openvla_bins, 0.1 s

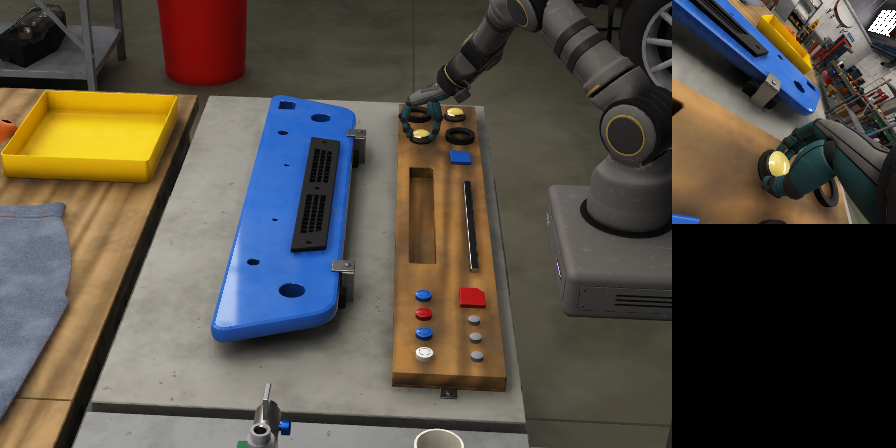R 167 -179 2209, -2 86 51, -92 -21 34, 33, tips 13 16 104, 18 61 105, 3 63 105. Base. Camera 969, 2 -86 -50

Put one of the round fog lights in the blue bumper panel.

128 125 126 128 128 128 56 128 128 128 128 128 128 128 128 128 128 128 128
